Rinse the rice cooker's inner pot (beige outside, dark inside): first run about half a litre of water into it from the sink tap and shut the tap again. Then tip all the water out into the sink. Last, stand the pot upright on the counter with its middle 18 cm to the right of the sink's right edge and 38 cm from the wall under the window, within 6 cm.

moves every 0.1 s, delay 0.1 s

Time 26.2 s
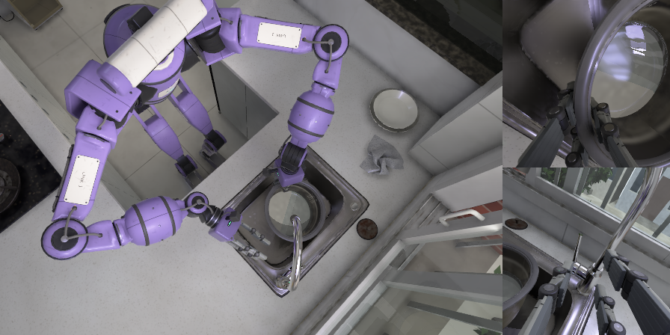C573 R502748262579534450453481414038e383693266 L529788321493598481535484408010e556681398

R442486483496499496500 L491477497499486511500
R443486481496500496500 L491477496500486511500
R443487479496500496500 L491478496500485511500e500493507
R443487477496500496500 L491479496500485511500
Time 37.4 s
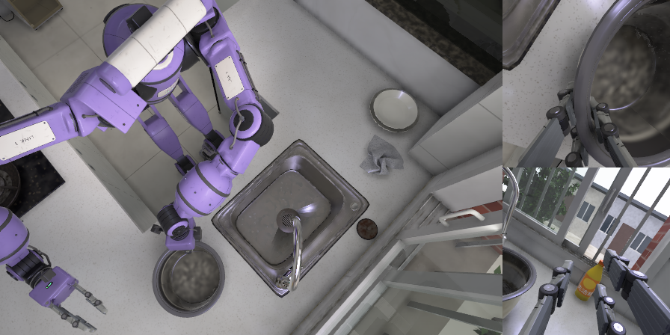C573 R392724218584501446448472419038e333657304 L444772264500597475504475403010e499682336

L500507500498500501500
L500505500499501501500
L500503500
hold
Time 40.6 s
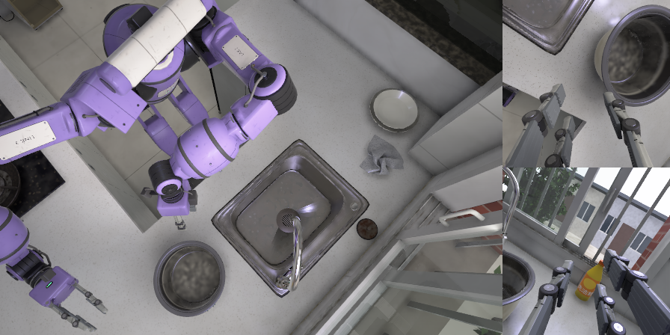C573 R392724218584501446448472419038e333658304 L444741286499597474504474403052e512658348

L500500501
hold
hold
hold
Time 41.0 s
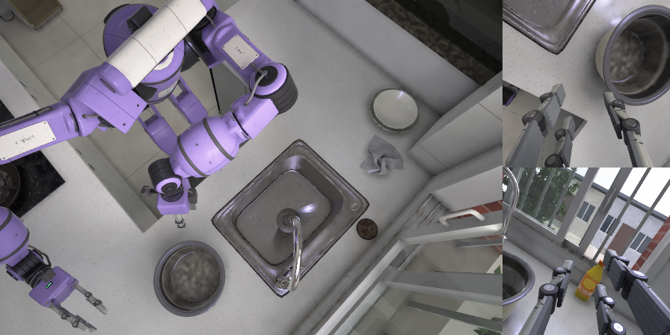C573 R392724218584501446448472419038e333658304 L444741287499597475504475403052e513658348

hold
hold
hold
hold
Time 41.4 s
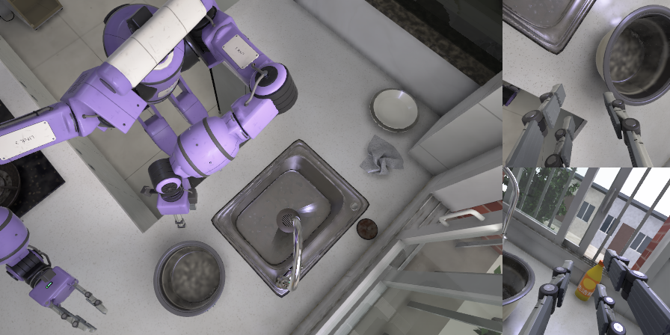C573 R392724218584501446448472419038e333658304 L444741287499597475504475403052e513658348

hold
hold
hold
hold
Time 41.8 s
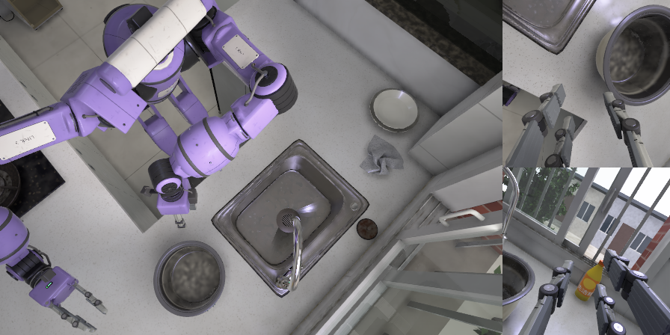C573 R392724218584501446448472419038e333658304 L444741287499597475504475403052e513658348

hold
hold
hold
hold
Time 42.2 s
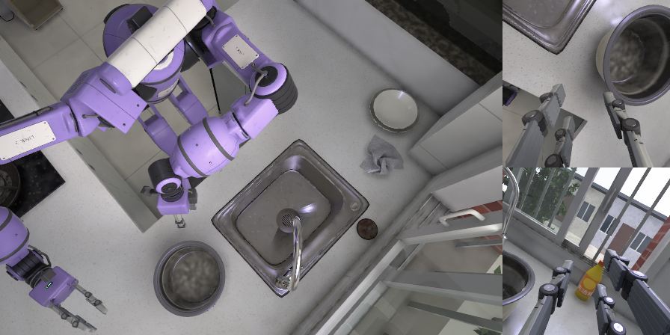C573 R392724218584501446448472419038e333658304 L444741287499597475504475403052e513658348

done
